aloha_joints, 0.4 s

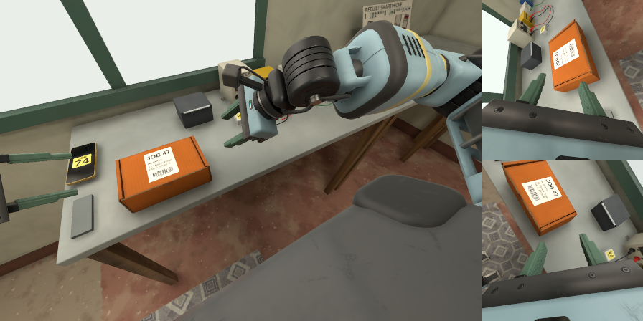R joints 125 61 -84 133 -110 62 1, 498 -166 178, 55 39 -73, 83 -33 45, 60. L joints 85 55 -42 113 -82 60 -86, 534 162 172, 29 -78 -56, -61 30 -73, 60. Torso joints 341. Base. Camera 203 -37 447, 56 -31 -77, -48 -88 0
[1.491, 0.956, -0.738, 1.970, -1.427, 1.054, -1.499, 0.55, 2.184, 1.067, -1.462, 2.318, -1.914, 1.082, 0.021, 0.55, 0.341, 0.000, 0.000, 0.000]

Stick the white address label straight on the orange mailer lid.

done
